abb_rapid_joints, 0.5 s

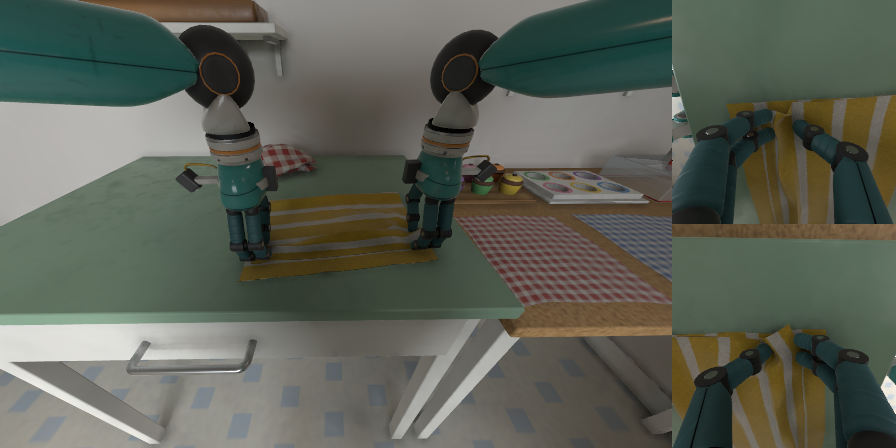R joints 73 42 -73 83 76 -79 -130, 505 -144 818, 3 0 -100, -100 -9 -3, 25, tips 0 -22 145, 12 19 147, -12 20 146. L joints 70 41 -69 89 71 -83 -117, 478 123 819, 3 1 -100, 100 1 3, 20, tips 0 18 146, 12 -21 146, -12 -17 146. Torso joints 487. Base. Head 0 36. Camera 196 0 1060, 81 0 -58, 0 -100 0
T_ROB_R: MoveAbsJ [72.8,42.1,-72.5,82.7,76.2,-78.5,-129.5], vmax, fine, tool0;
T_ROB_R: g_MoveTo 24.9;
T_ROB_R: Set_thumb [0.0,-22.4,145.5];
T_ROB_R: Set_index [11.5,18.6,146.5];
T_ROB_R: Set_middle [-11.5,20.5,146.3];
T_ROB_L: MoveAbsJ [69.9,40.7,-69.3,89.2,71.5,-82.7,-117.5], vmax, fine, tool0;
T_ROB_L: g_MoveTo 20.0;
T_ROB_L: Set_thumb [0.0,18.3,145.6];
T_ROB_L: Set_index [11.5,-20.6,146.2];
T_ROB_L: Set_middle [-11.5,-16.9,146.3];
Set_torso [486.7];
Set_base [0.0,0.0,0.0];
Set_head [0.0,35.6];

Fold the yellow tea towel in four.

T_ROB_R: MoveAbsJ [72.4,42.9,-72.6,84.8,75.8,-78.6,-128.4], vmax, fine, tool0;
T_ROB_R: g_MoveTo 40.5;
T_ROB_R: Set_thumb [0.0,-30.6,145.5];
T_ROB_R: Set_index [11.5,22.3,146.4];
T_ROB_R: Set_middle [-11.5,30.5,146.4];
T_ROB_L: MoveAbsJ [69.6,41.4,-69.3,91.2,71.2,-82.9,-116.2], vmax, fine, tool0;
T_ROB_L: g_MoveTo 37.0;
T_ROB_L: Set_thumb [0.0,25.0,145.6];
T_ROB_L: Set_index [11.5,-30.2,146.8];
T_ROB_L: Set_middle [-11.5,-28.9,146.9];
Set_base [-0.1,0.1,0.0];
